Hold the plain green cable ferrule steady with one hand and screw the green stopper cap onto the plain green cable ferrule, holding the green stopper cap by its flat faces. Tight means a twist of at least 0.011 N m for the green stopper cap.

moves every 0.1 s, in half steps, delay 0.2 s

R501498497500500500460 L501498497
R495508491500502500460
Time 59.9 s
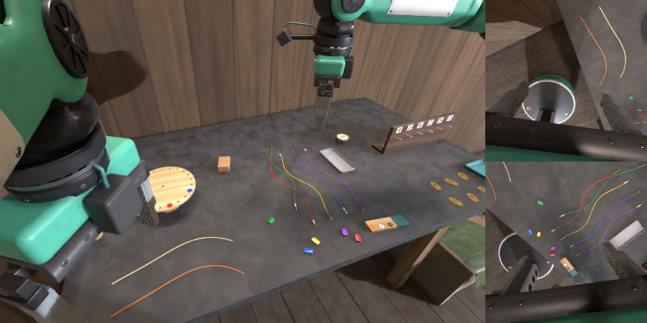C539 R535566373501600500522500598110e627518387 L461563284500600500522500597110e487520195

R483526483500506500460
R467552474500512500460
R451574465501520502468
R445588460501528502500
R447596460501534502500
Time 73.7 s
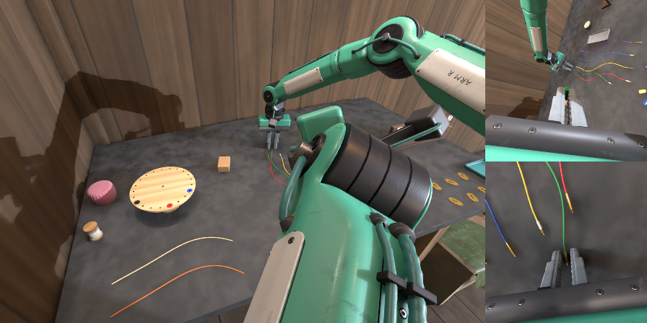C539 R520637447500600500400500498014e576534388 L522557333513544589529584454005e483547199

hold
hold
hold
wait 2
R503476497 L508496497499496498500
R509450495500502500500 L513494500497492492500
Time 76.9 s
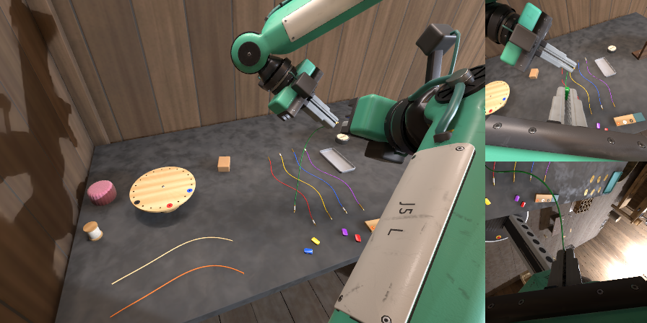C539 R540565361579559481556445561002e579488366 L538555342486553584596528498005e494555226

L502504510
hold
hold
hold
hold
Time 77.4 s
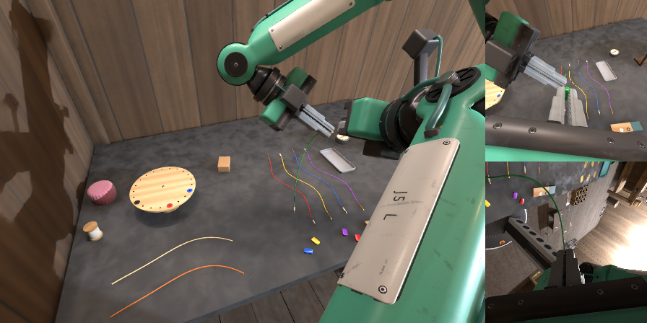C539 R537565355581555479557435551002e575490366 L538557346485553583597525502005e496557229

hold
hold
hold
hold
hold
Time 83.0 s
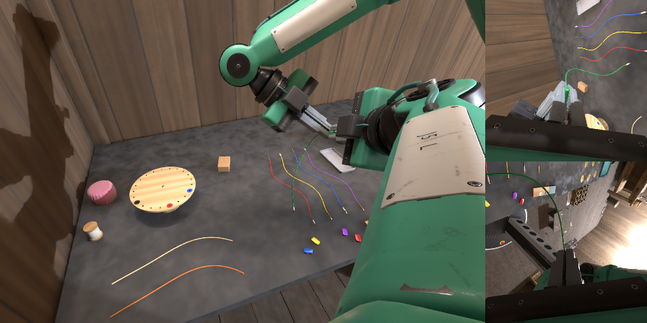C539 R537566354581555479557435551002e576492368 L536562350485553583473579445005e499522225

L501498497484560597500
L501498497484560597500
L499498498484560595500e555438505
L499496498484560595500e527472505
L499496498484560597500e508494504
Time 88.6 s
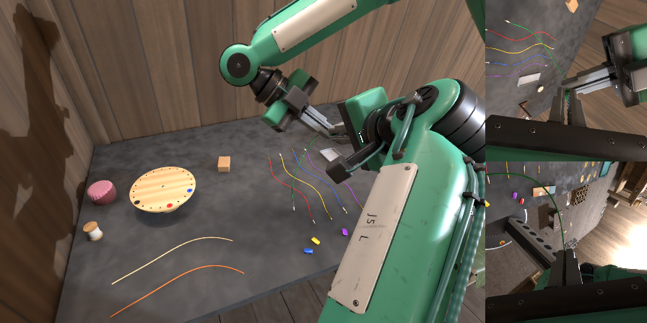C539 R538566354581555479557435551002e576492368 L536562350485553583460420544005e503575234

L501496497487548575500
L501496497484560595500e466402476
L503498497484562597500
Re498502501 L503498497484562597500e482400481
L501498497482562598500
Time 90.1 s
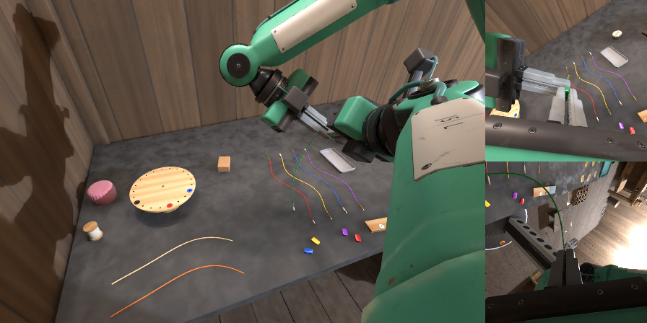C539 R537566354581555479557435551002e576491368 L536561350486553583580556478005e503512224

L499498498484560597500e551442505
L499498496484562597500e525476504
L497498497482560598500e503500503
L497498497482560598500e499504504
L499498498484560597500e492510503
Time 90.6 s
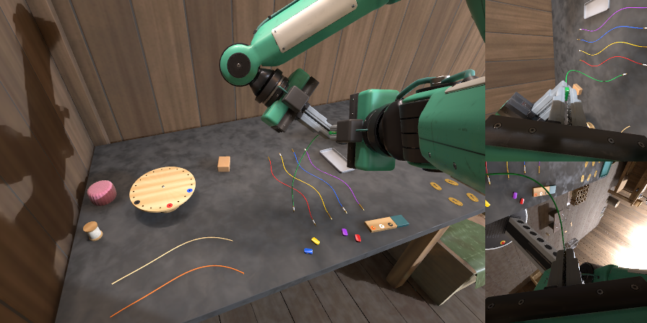C539 R538566354581555479557436551002e576492368 L537562350486553584488583445005e516495224

L501498497484560597500e495508504
L501498497482560598500e494510502
L499498498482562598500e499504503
L499496498482562598500e499504503
L499496498482562598500e497504503
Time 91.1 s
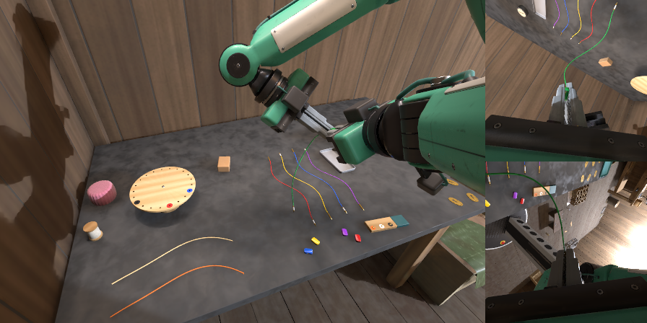C539 R537566354581555479557435551002e576492368 L536562350485553583409526467005e515495225

L499498498484560597500e499504503
L499498498484562595500e497506503
L501498497482562598500e499504503
L501496497484558591524e506498504
L502498499491536558500
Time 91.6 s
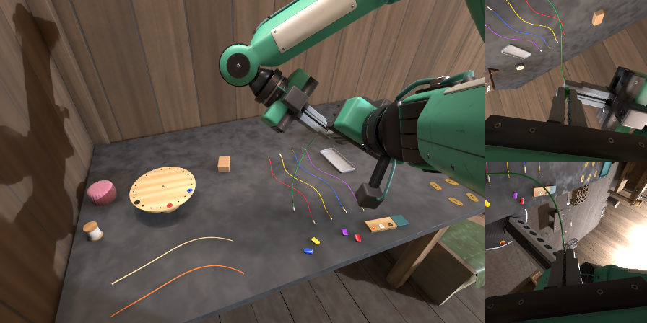C539 R537566354581555479557435551002e576492368 L536562350485553583420444522005e515495224

L502498499496514523500e504500505
hold
hold
hold
hold
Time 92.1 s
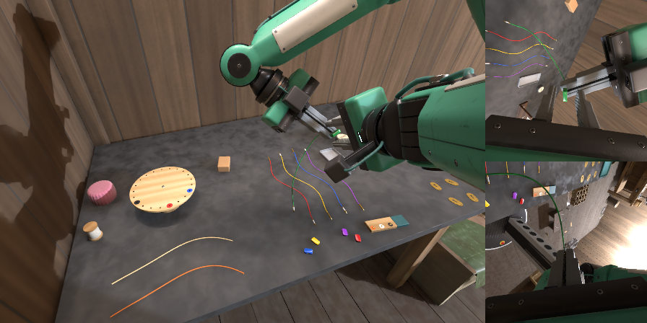C539 R538566354581555480557435551002e576492368 L536562351485553583461420545029e516494225

hold
L503498497507474461500
L503498497514450422500
L501498497518440404500
L499498498518438404500
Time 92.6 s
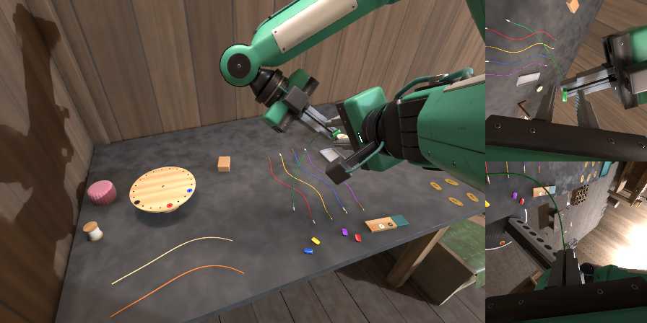C539 R538566354581555480557435551002e576492368 L536561351485553583451423540029e514496225

L503498497518438404500
L505498496518438404500
L503498497518438404500
L501498497518438404500
L502498499518438404500
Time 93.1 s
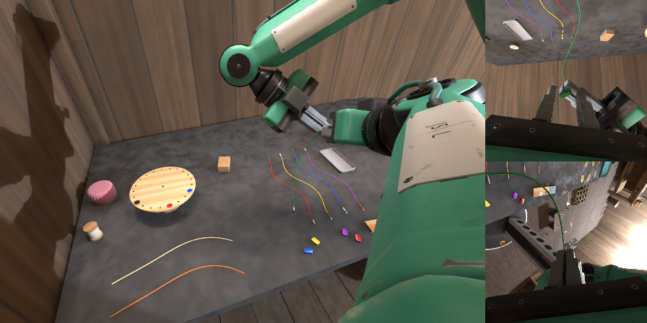C539 R538566354581555480557435551002e576492368 L536562350485553583401492488029e500520224

L504498499518438404500
L504498499518438404500
L501496497518438404500
L501496497518438402500
L501498497518438404500
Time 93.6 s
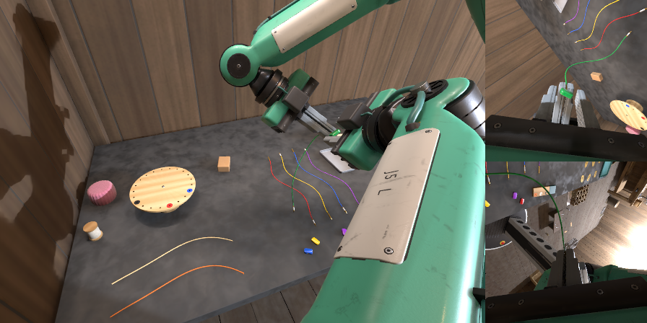C539 R538566354581555479557435551002e576492368 L536562350485553583450568447029e496545227

L503498497518438404500
L501498497518438404500e517558513
L502498499518438404500e509520507
L501498497518438404500e500500500
L503498497518438404500e500500500
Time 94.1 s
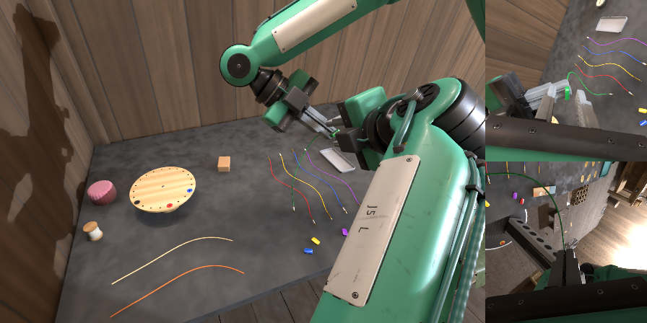C539 R538566354581555479557435551002e576492368 L536562350485553583549577459029e500568232

L501498497518438402500e501498502
L501498497518440402500e500500500
L501498497518438402500e500500500
L503496497518438402500e500500500
L503498497518438404500e500500500
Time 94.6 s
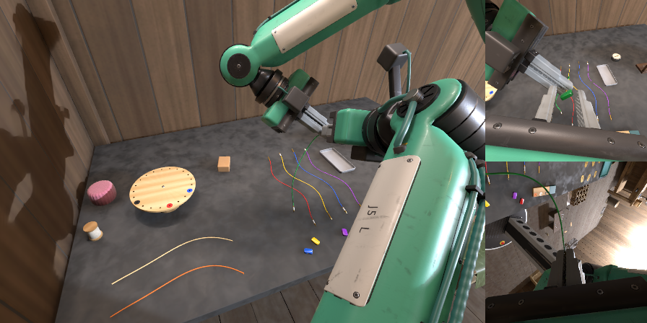C539 R538566354581555480557435551002e576492368 L536562351485553583599508512029e500568232

L501498497518440404500e500502500
L501498497518440404500e500500500
L501498497518438402500e500500500
L503498497518438402500e500500500
L503498497518438402500e506512504
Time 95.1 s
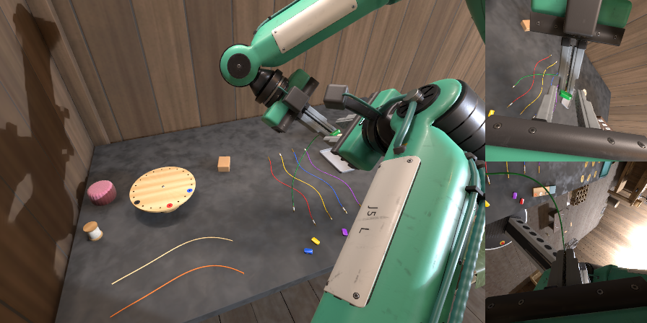C539 R538566354581555479557435551002e576492368 L536562351485553584550431553029e500568232

L501496497518442408500e516540509
L501498497510462441500
L503500497504486477500
hold
L501498497501500502471
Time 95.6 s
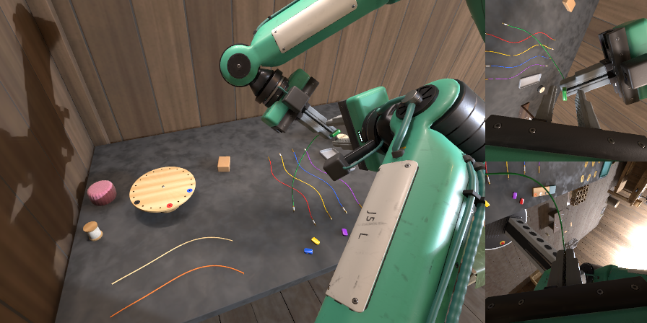C539 R538566354581555480557435551002e576492368 L536562350485553583462419545029e502573233

hold
hold
hold
L501496497500504506500
L501496497493524539500
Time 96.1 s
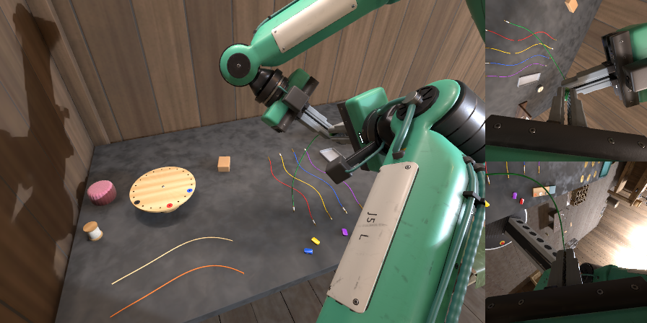C539 R538566354581555480557435551002e576492368 L536562350485553583461419544005e502574234

L501496497487548575500e469424479
L501496497485560593500
L503496497484562595500
L503498497482560598500e485400482
L502498499482562598500
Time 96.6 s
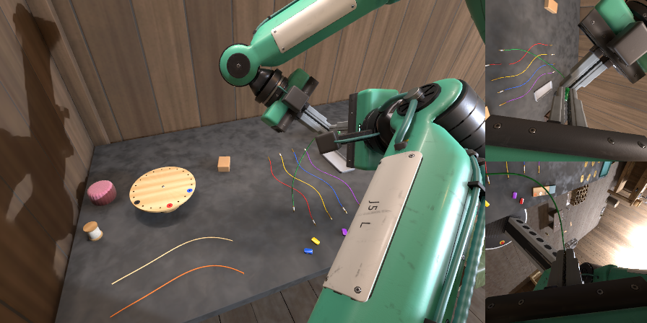C539 R537566354581555479557435551002e576492368 L536562350485553584512417555005e498561230

L501498497482562598500
L501498497482560598500e506404487
L501498497482560598500
L501498497482562598500e523400492
L501498497482562598500
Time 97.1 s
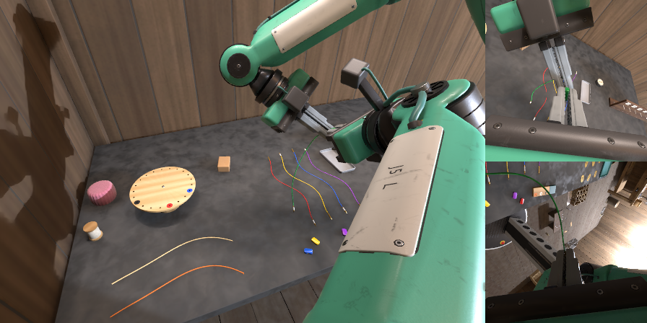C539 R537566354581555479557435551002e576492368 L536562351485553584591474533005e496536226

L501498496482560598500
L501498497482560598500e544408499
L499498498482560598500
L499498498482560598500e562410505
L499498496484560597500
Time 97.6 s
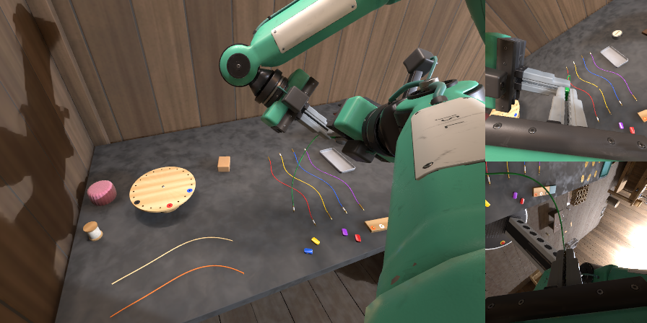C539 R537566354581555479557435551002e576492368 L536562351486553583579556478005e504511224

L499498496482560598500e540454505
L499498496482560598500e517486505
L497498499484560597500e501502504
L497498499485562599500e497504503
L499498498482562598500e499504503
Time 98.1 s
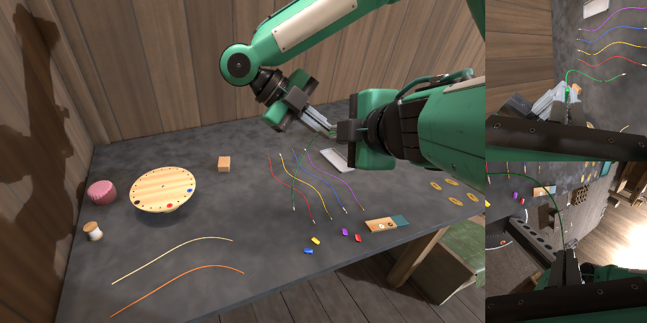C539 R537566354581555479557436551002e576492368 L537562350485554583489583445005e515495225

L501498497482560598500e497508503
L501496497484560597500e499506503
L499496498484562597500e499504503
L499496498484562597500e497504503
L499498498484562597500e499504503
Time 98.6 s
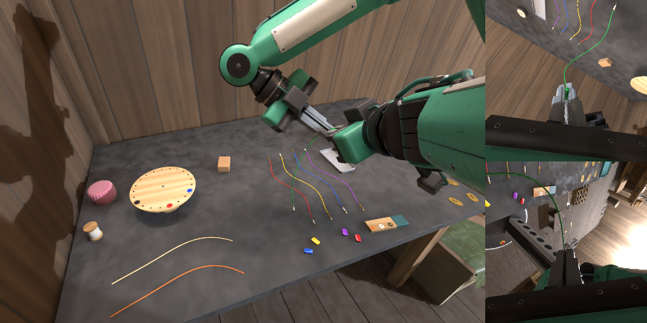C539 R537566354581555479557435551002e576492368 L536562350485554583409526467005e516495225

L499498498484562597500e495508504
L501498497482562598500e499504503
L501496497482560598500e499504504
L502498499484556591524e499504504
L502498499490538559500e499504503
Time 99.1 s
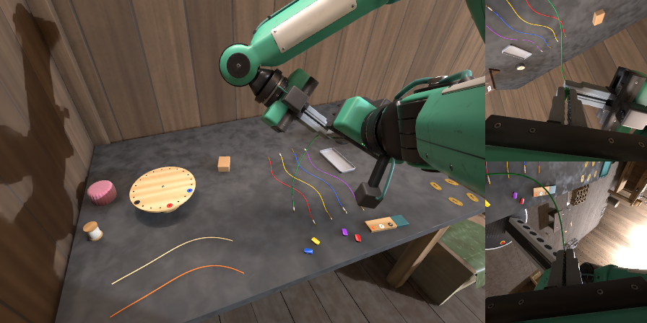C539 R537566354581555479557435551002e576491368 L536562350485553583421443522005e515495224

L501498497
hold
hold
hold
L503498497508476463500
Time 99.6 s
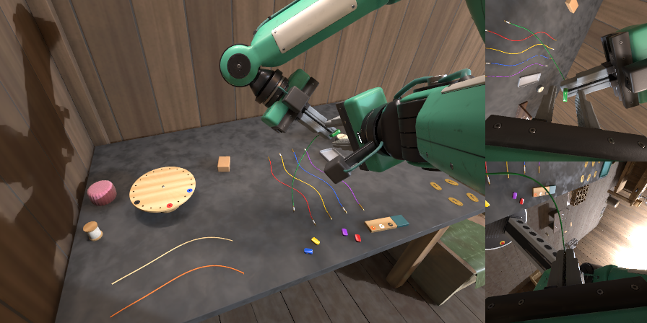C539 R538566354581555479557435551002e576492368 L536562351485553583460420544029e516495225

L503498497515450424500
L499498498518438404500
L499498498518438402500
L503498497518438404500
L503498497518438404500
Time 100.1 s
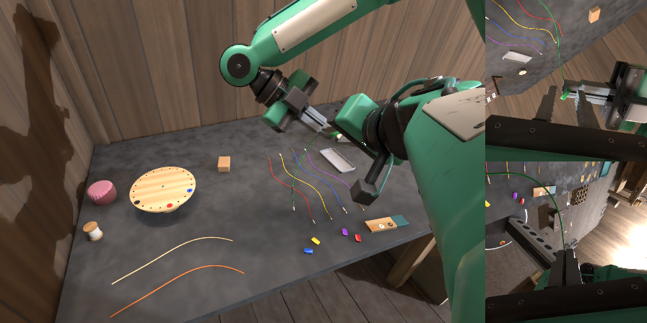C539 R537566354581555479557435551002e576492368 L536562351485553583415451516029e507506224

L504498499518438404500
L502498499518438404500
L502498499518438404500
L501496497518438404500
L503498497520438403500
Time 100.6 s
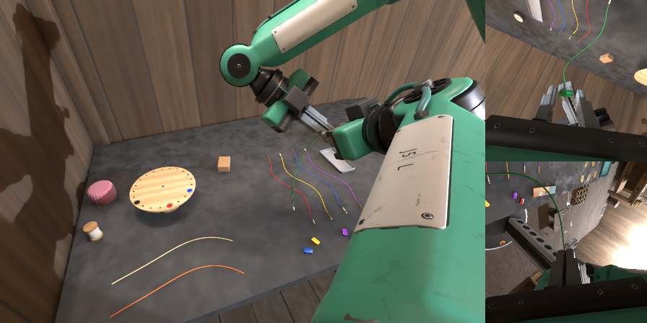C539 R538566354581555479557435551002e576492368 L536562351485554583414534462029e497531226

L503498497518438404500
L503498497518438404500
L501496497518438404500
L502498499518438404500e521582518
L501498497518438404500e515544512
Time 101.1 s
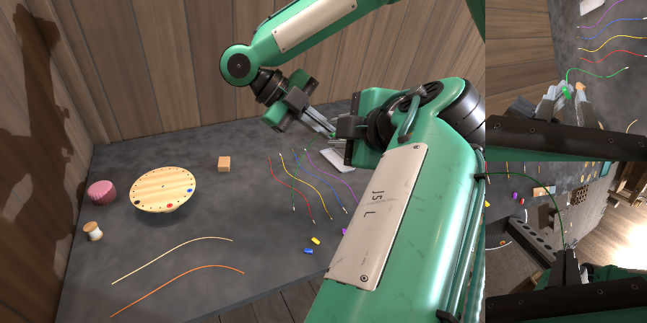C539 R538566354581555480557435551002e576492368 L536562350485553583500584446029e497556229

L503498497518438404500e506514504
L503496497518438404500e500502500
L501498497518438402500e500500500
L501498497518438402500e500500500
L501498497518440404500e500500500
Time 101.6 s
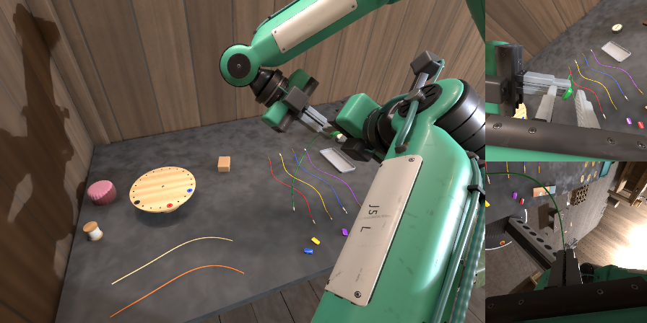C539 R538566354581555480557435551002e576492368 L536562350485553583585550484029e500567232

L501498497518440404500e500502500
L501498497518438402500e500500500
L503498497518438402500e500500500
L503498497518438402500e500500500
L501498497518438404500e500500500
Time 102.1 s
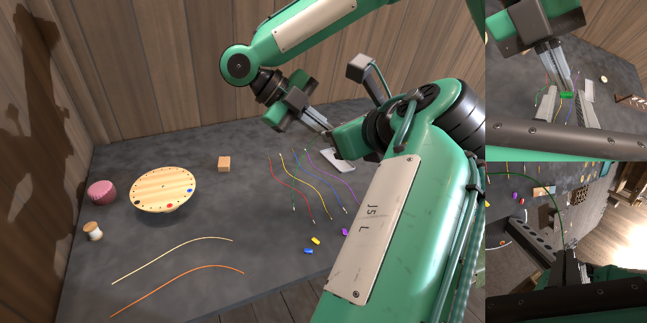C539 R538566354581555479557435551002e576492368 L536562351485553583586465538029e500567232

L501498497518438402500e500500500
L503498497518440402500e500500500
L501496497518438402500e508524504
L501496497517442411500
L503498497511462443500
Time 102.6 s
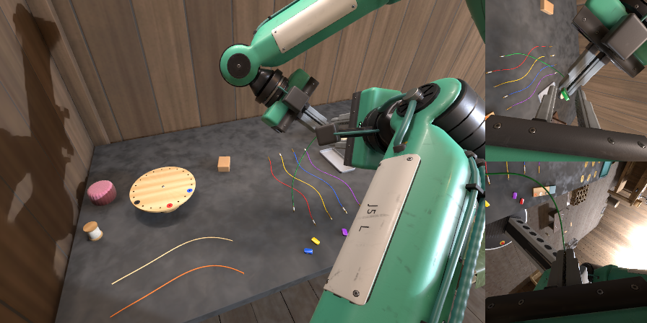C539 R538566354581555479557435551002e576492368 L536562350485553583500416554029e500567232

hold
L501498497501498497500
L501498497500500500471
hold
hold
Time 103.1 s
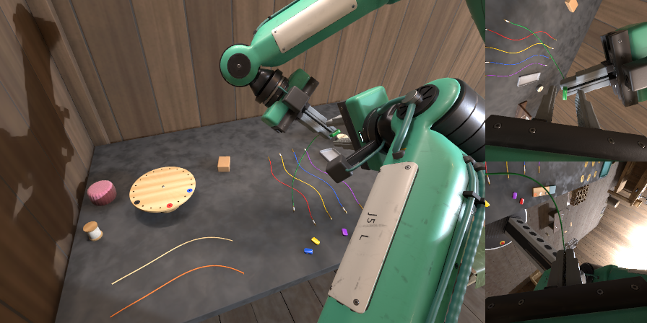C539 R538566354581555479557435551002e576491368 L536562350485553583460420544029e503575234

hold
L501496497500504506500
L501496497495526540500e478456487
L501498497487548575500
L501496497483558593500
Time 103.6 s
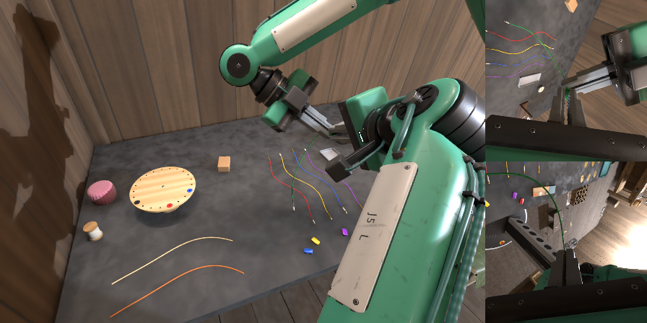C539 R538566354581555479557435551002e576492368 L536562350485553583465418546005e503575234

L502498499484562597500e476402481
L502498499484562597500
L501498497482562598500
L501498497482562598500e500398487
L501498497482560598500
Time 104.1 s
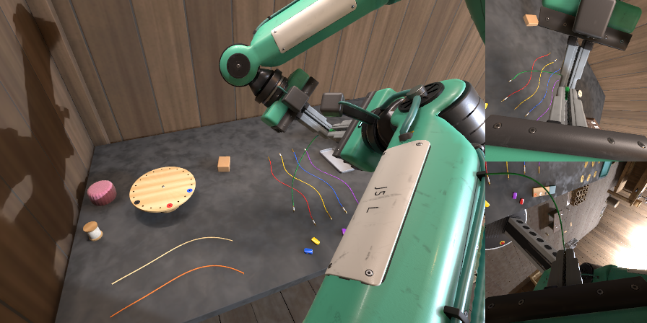C539 R537566355581555479557435551002e576492368 L536562351485553584559437550005e496552228

L501498497484560597500
L501498497482560598500e521404492
L499498498482560598500
L499498498482560598500e535406498
L501498497482562598500
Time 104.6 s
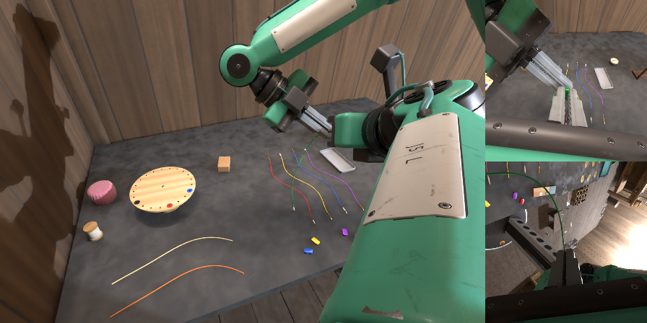C539 R537566354581555480557435551002e576492368 L536562350485553583598517506005e498527225

L501498497482562598500e552406502
L501498497485560599500
L499498498485560599500
L499498498482560598500e550446507
L499498498482560598500e521480505
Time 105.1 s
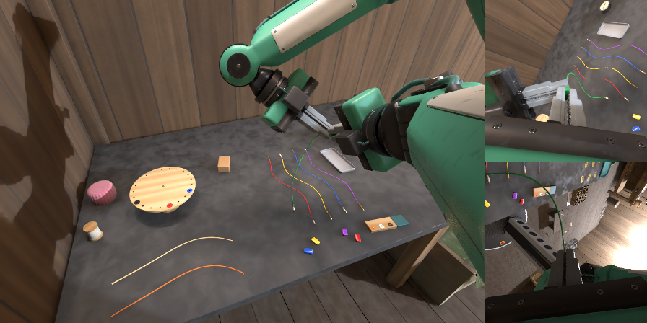C539 R538566354581555480557435551002e576491368 L536562350486553584540581456005e509503224

L499498498484560597500e504500505
L497498499484562597500e499504503
L499498498482560598500e499506503
L501498497484560597500e499506504
L501498497484560597500e495508504
